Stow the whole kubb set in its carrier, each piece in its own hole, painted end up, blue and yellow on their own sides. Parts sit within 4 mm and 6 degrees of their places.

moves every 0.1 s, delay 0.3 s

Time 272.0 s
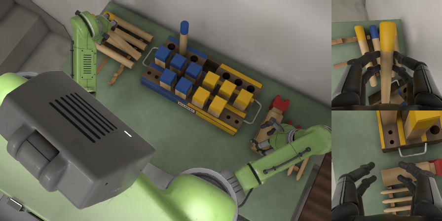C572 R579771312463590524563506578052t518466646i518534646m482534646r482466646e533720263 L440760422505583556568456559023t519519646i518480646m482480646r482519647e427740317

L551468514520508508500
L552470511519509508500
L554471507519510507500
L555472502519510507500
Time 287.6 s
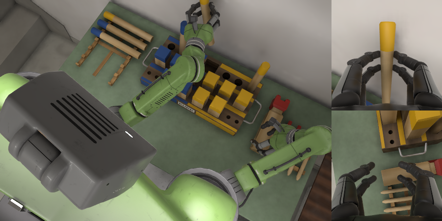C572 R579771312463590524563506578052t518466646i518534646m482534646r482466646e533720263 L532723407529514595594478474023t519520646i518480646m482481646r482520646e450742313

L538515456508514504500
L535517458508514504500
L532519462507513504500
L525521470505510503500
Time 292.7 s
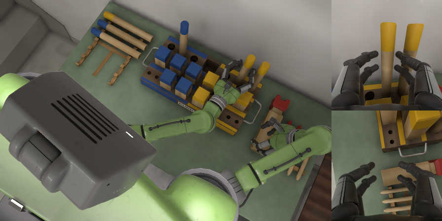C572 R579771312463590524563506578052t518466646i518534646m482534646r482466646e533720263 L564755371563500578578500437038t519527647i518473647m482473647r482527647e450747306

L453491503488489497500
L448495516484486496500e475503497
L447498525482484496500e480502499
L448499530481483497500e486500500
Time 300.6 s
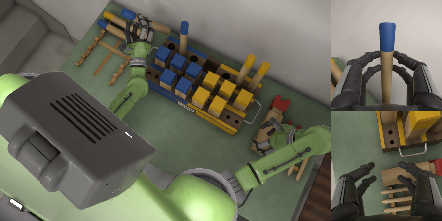C572 R579771312463590524563506578052t518466646i518534646m482534646r482466646e533721263 L470751421506474596578442479023t519520646i518480646m482481646r482520646e422753298

L520491496513523514500
L519490498511524515500
L518488499509526516500
L517487500506528518500
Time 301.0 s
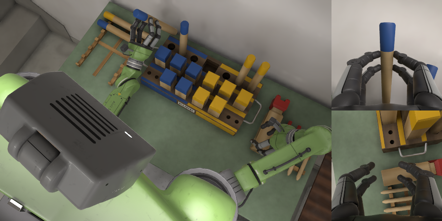C572 R579771312463590524563506578052t518466646i518534646m482534646r482466646e533721263 L480746417539455580575465444023t519520646i518480646m482481646r482520646e423753299

L517486500503529520500
L515485501501528523500
L513486501499526524500
L509490501498523523500
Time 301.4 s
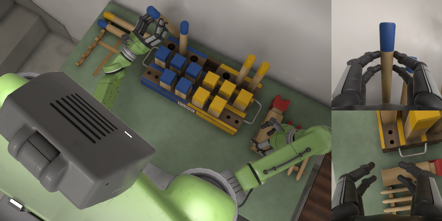C572 R579771312463590524563506578052t518466646i518534646m482534646r482466646e533721263 L490741415578461549550491414023t519520646i518480646m482481646r482520646e426752311

L507497500497519520500
L504505500497513514500
L502512499498506507500
L500513499
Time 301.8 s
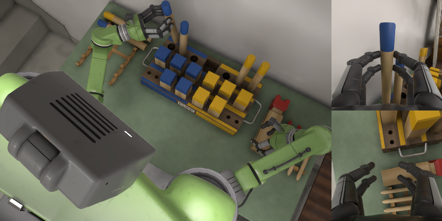C572 R579771312463590524563506578052t518466646i518534646m482534646r482466646e533721263 L496737414597487522522501402023t519520646i518480646m482481646r482520646e427749324

L499508499500501501500
hold
hold
hold
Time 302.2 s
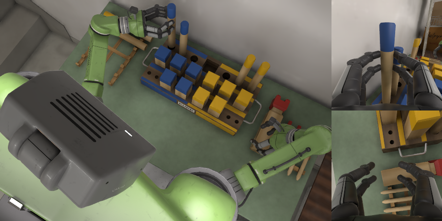C572 R579771312463590524563506578052t518466646i518534646m482534646r482466646e533721263 L498742414599500511511500401023t519520646i518480646m482481646r482520646e427747330

L500501500501500500500
L500504500
L499506499501500500500
L499506499
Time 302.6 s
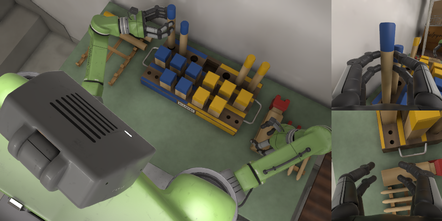C572 R579771312463590524563506578052t518466646i518534646m482534646r482466646e533721263 L498742414600500510510500400023t519520646i518480646m482481646r482520646e427746331

L499506499
L499506499
L499508499
L500510499
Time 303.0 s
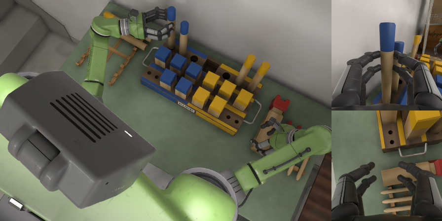C572 R579771312463590524563506578052t518466646i518534646m482534646r482466646e533721263 L498746414600500510510501400023t519520646i518480646m482481646r482520646e427747331

L500512499
L499513499
L499512499
L499510499t499475488r500466482
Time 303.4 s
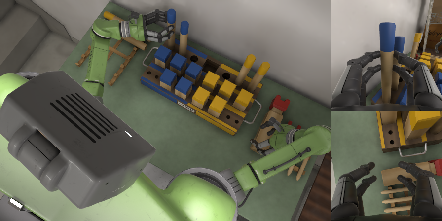C572 R579771312463590524563506578052t518466646i518534646m482534646r482466646e533721263 L498750414600500510510501400023t519520646i518480646m482481646r482520646e427747331

L500508499
L500505499
hold
L499500499
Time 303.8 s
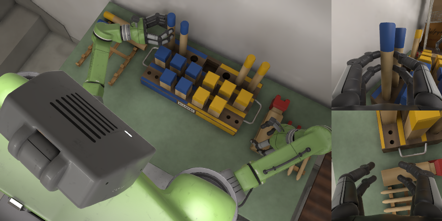C572 R579771312463590524563506578052t518466646i518534646m482534646r482466646e533721263 L498754414600500510510501400023t519519646i518480646m482481646r482520646e427747331

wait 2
Lt500481492i500525489m500526489r500474488
Lt500493498i500509497m500509497r500491497
Lt500501500i500499500m500499500r500501500
Lt500501500r500501500
Lt500502500i500499500m500499500r500501500
Lt500502500i500499500m500499500r500502500
Lt500505500i500496500m500495500r500505500
Li500496500
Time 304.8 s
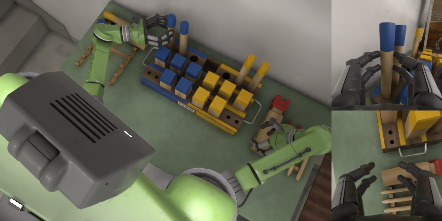C572 R579771312463590524563506578052t518466646i518534646m482534646r482466646e533721263 L498755414600500510510501400028t519522647i518478646m482478647r482522647e427747331

hold
Li500498500
L498498499
L490496499
L480493498500499500500
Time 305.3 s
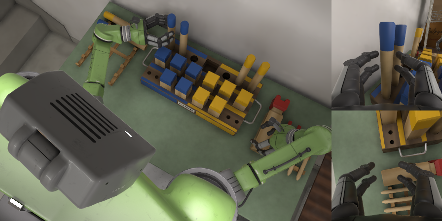C572 R579771312463590524563506578052t518466646i518534646m482534646r482466646e533721263 L498756414600500510510501400037t518527647i518474647m482473647r482527647e427747331

L471490497501496497500
L469490497502492494500
L474493499503484488500
L482497501504477483500
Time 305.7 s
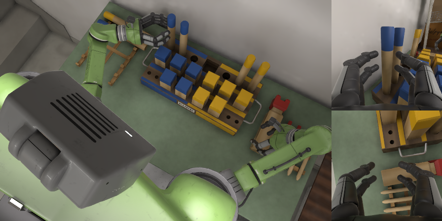C572 R579771312463590524563506578052t518466646i518534646m482534646r482466646e533721263 L490753413599499512512501401038t518527647i518473647m482473647r482527647e425748329

L489500502504472481500
L493501503502470481500
L493504503499470482500
L491505504497470483500
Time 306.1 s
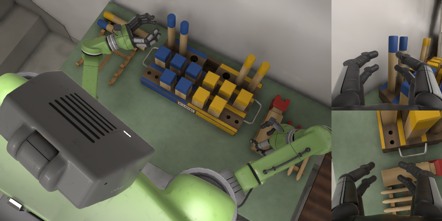C572 R578771312463590524563506578052t518466646i518534646m482534646r482466646e533721263 L482751415589478540541501409038t518527647i518473647m482473647r482527647e424752314

L489508505494472485500
L488510506492475487500
L487511506490477488500
L486513507488479489500
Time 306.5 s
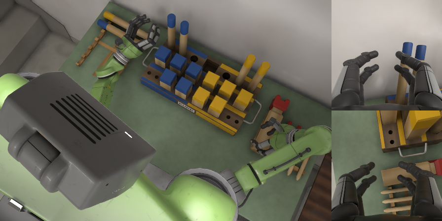C572 R579771312463590524563506578052t518466646i518534646m482534646r482466646e533721263 L478751417563463568570487429038t518527647i518473647m482473647r482527647e425753303

L486515508487480489500
L485514509485481489500
L485514510483481490500
L484513511482482490500
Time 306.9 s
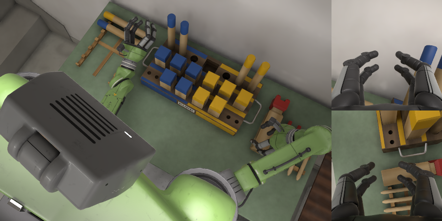C572 R579771312463590524563506578052t518466646i518534646m482534646r482466646e533721263 L471757421528468590584464461038t518527647i518473647m482473647r482527647e423753298

L484513512479482490500
L483512512476482490500
L483511513473484490500e510498515
L483510513470485490500e512497519
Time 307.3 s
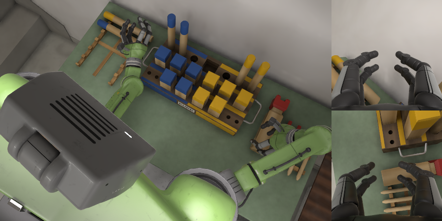C572 R579771312463590524563506578052t518466646i518534646m482534646r482466646e533721263 L464762426503486599584447490038t518527647i518473647m482473647r482527647e423753299

L482508513468488490500e514495524
L481506512467490489500
L479505510467493488500
L478504509467496487500
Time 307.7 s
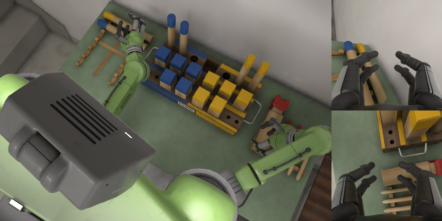C572 R579771312463590524563506578052t518466646i518534646m482534646r482466646e533721263 L455768432480531593572440535038t518527647i518473647m482473647r482527647e428751307

L476503508467498486500
L474503506468500485500
L473503503470502484500
L473504502471504484500
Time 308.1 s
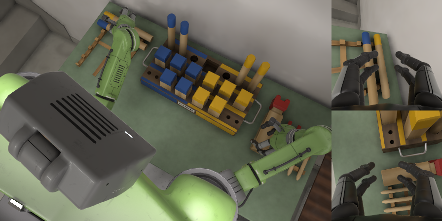C572 R579771312463590524563506578052t518466646i518534646m482534646r482466646e533721263 L446772435484572567558452566038t518527647i518473647m482473647r482527647e432746323

L477507501475504485500
L481512500480503487500
L489517500487502491500
L497519502494501496500
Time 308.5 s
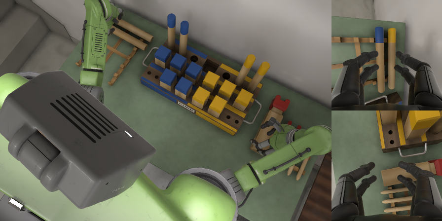C572 R579771312463590524563506577052t518466646i518534646m482534646r482466646e533721263 L437774436503593537553467578038t518527647i518473647m482473647r482527647e429739337

L501514502
hold
hold
hold
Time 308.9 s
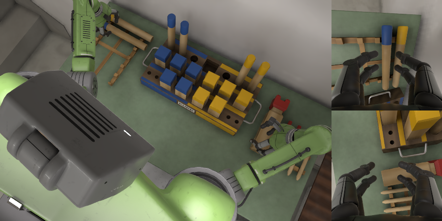C572 R578771312463590524563506578052t518466646i518534646m482534646r482466646e533721263 L434781436514597521551474582038t518527647i518473647m482473647r482527647e424734347

L501507500
L502516502
L502521503
L502521504
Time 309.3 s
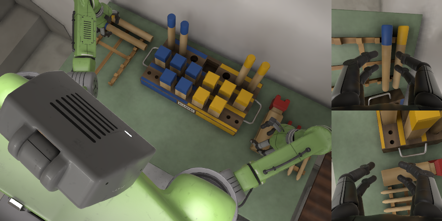C572 R579771312463590524563506578052t518466646i518534646m482534646r482466646e533721263 L434783437514597522551474582038t518527647i518473647m482473647r482527647e425734347

L502517503
L502512501
L500505500
hold
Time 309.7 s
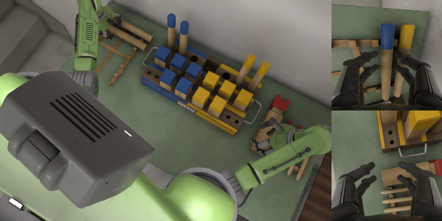C572 R579771312463590524563506578052t518466646i518534646m482534646r482466646e533721263 L435791438514597521551475582038t518527647i518473647m482473647r482527647e425735348

hold
hold
Lt500497500i500503500m500503500r500497500
Lt500492500i500508500m500508500r500492500
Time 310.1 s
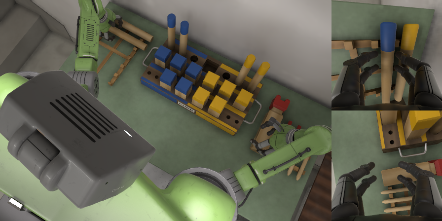C572 R579771312463590524563506578052t518466646i518534646m482534646r482466646e533721263 L435793439514597522551474582038t518527647i518473647m482473647r482527647e425735348

Lt500498499i500503499m500503499r500497499
Lt500490497i500514496m500514496r500485496
Lt500482493i500526489m500526489r500474489
Lt500476490i500533484m500533484r500467484
L500498499i500532485
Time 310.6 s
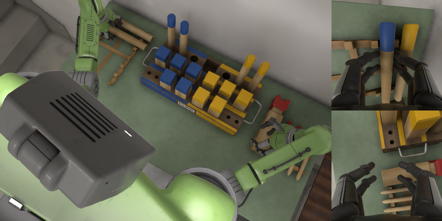C572 R579771312463590524563506578052t518466646i518534646m482534646r482466646e533721263 L435793439514597522551474582028t518522646i518478646m482478647r482522647e425735348

L500490499500501500500m500531485
L500480499
L502469499501501500500
L505462498503501501500
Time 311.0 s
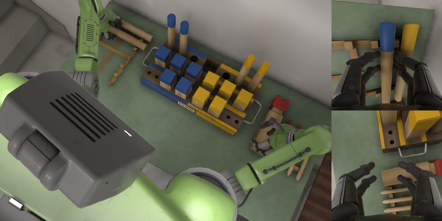C572 R579771312463590524563506578052t518466646i518534646m482534646r482466646e533721263 L435793439514597522551474582023t518520646i518480645m482480645r482520646e425735348

L512455495507504503500
L520450492510506505500
L527448488514509507500
L531448486516510508500
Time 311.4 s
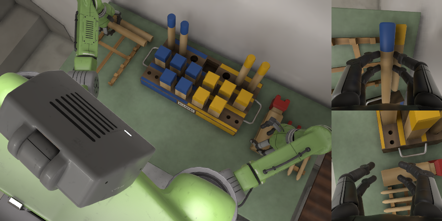C572 R578771312463590524563506578052t518466646i518534646m482534646r482466646e533721263 L436782439513596524553473580023t518520645i518480645m482480645r482520646e426734347

L534450484517511508500
L535452482518511509500
L536454479518511509500
L537456478518511509500
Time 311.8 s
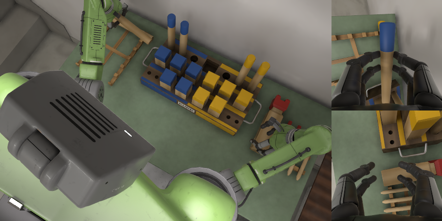C572 R579771312463590524563506578052t518466646i518534646m482534646r482466646e533721263 L446761435508591541564464568023t518520645i518480645m482480645r482520646e430735340

L538459476518512508500
L538461475518512508500
L538462474518512509500
L539462473518512509500
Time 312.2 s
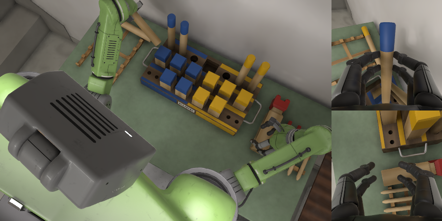C572 R579771312463590524563506578052t518466646i518534646m482534646r482466646e533721263 L461741428505578562579459546023t518520645i518480645m482480645r482520646e436737330

L539465473518512508500
L539466473518512508500
L540467473518512508500
Re501499500 L541468474519512508500e509506489
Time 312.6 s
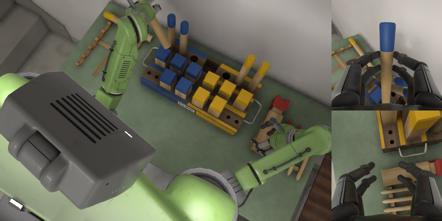C572 R579771312463590524563506578052t518466646i518534646m482534646r482466646e533721263 L480723416509558581591462517023t518520645i518480645m482480645r482520646e440739319

L543471475521512509500
L544476477522511509500
L546490482524510510500
L545507486524508510500
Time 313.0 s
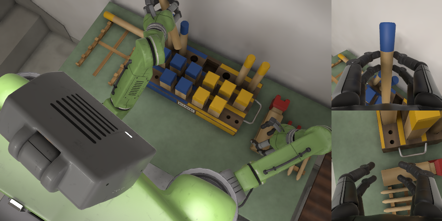C572 R579771312463590524563506578052t518466646i518534646m482534646r482466646e533720263 L496710407516539591596471495023t518520645i518480645m482480645r482520646e442740315

L535531490519506508500
L523550495513504506500
L511559498507503503500
L503557499503502501500
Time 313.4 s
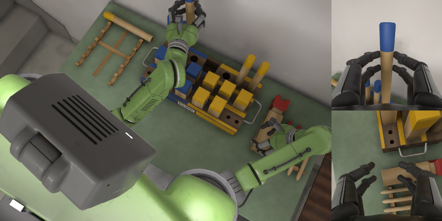C572 R579771312463590524563506578052t518466646i518534646m482534646r482466646e533720263 L516705399525511596597491476023t518520645i518480645m482480645r482520646e444743311

L499549500
L498541500
L498531500
L498524500
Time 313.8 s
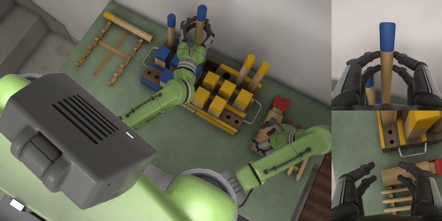C572 R579771312463590524563506578052t518466646i518534646m482534646r482466646e533720263 L523727398529500596596500471023t518520645i518480645m482480645r482520646e437749307

L499512500
L498504499
hold
hold
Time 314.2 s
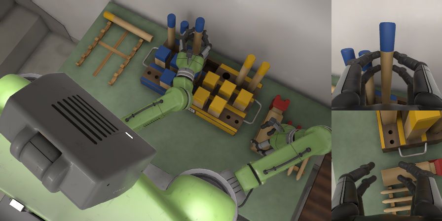C572 R579771312463590524563506578052t518466646i518534646m482534646r482466646e533720263 L523742398529500596596500471023t518520645i518480645m482480645r482520646e435750305

hold
L499499500
hold
L498499500
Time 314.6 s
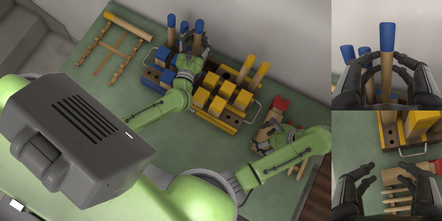C572 R579771312463590524563506578052t518466646i518534646m482534646r482466646e533720263 L523742398529500596596500471023t518520645i518480645m482480645r482520646e435750305

L498499500
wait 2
L498502500
L498505500
L498506500
L498506500
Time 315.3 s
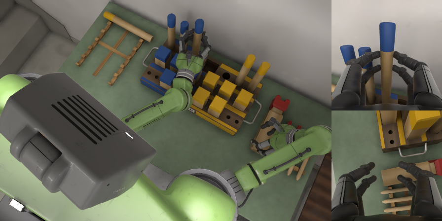C572 R579771312463590524563506578052t518466646i518534646m482534646r482466646e533720263 L522743398529500596596500471023t518520645i518480645m482480645r482520646e434750305

L498506500
L499506500
L499508499
L499510499
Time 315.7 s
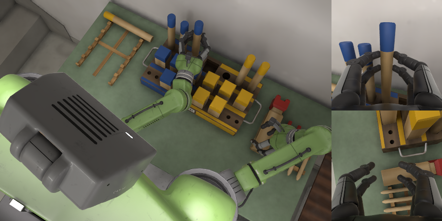C572 R579771312463590524563506578052t518466646i518534646m482534646r482466646e533720263 L522746398529500596596500471023t518520645i518480645m482480645r482520646e434751305

L499512499
L499513500
L499512500
L499511500
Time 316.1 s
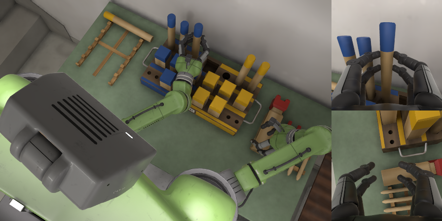C572 R579771312463590524563506578052t518466646i518534646m482534646r482466646e533720263 L522749398529500596596500471023t518520645i518480645m482480645r482520646e434751305

L498508499500500501500
L498505499
hold
hold
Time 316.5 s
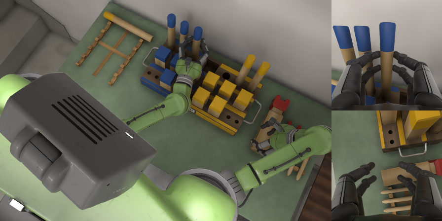C572 R579771312463590524563506578052t518466646i518534646m482534646r482466646e533720263 L522755398529500596596500471023t518520645i518480645m482480645r482520646e434751305

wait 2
Lt500489496i500517494m500517494r500483494
Lt500501500i500501500m500501500r500499500
Li500499500m500499500r500501500
Lt500501500i500499500m500499500r500501500
Lt500501500i500498500m500498500r500501500
Lt500502500i500498500m500498500r500502500
Lt500503500i500497500m500497500r500502500
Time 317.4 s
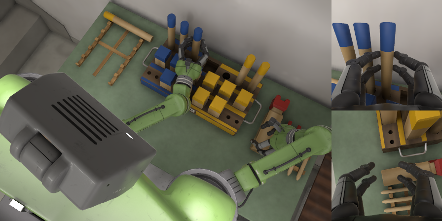C572 R579771312463590524563506578052t518466646i518534646m482534646r482466646e533720263 L522755398529500596596501471029t518523646i518477646m482478646r482523646e434751305

Lt500502500i500498500r500502500
Lt500502500i500498500m500498500r500502500
Li500498500m500498500r500502500
L497498495t500502500r500502500
L495494485
L489490477499499499500
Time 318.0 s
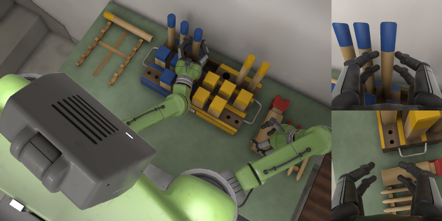C572 R579771312463590524563506578052t518466646i518534646m482534646r482466646e533720263 L522755398529500596596501471035t518525646i518475646m482475646r482525646e434751305

L481486473496497497500
L470485481491492494500
L459486499485486491500
L454491516480483489500
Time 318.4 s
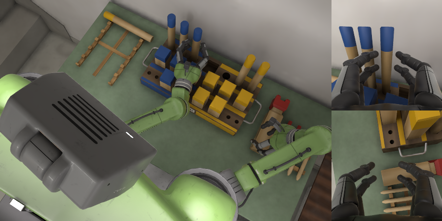C572 R579771312463590524563506578052t518466646i518534646m482534646r482466646e533720263 L519753392528502596596500472037t518527646i518474646m482474646r482527646e428752302

L453496526478482488500
L453499531478482488500
L454501533478482488500
L455504535478482488500
